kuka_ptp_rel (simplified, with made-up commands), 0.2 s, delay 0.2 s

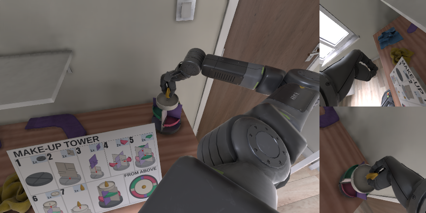R joints 110 109 -112 119 67 -58 28, 334 -510 225, -2 1 -100, 98 -22 -2, 17, tips 15 30 124, 21 62 125, 4 61 125, -12 56 122, -28 59 109. L joints 129 13 -112 104 101 -100 139, 410 74 384, 0 0 -100, -52 -85 0, 0, tips 13 -40 123, 23 -46 124, 7 -50 125, -10 -41 61, -21 -40 55. Torso joints 360. Base. Head -52 45. Camera 42 -67 674, 43 -55 -71, -79 -61 0

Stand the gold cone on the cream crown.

R: PTP_REL {A1 0.01, A2 -0.07, A3 0.00, A4 0.19, A5 -0.45, A6 -0.13, A7 0.95}
R: GRIP(2.2)
L: GRIP(0.1)
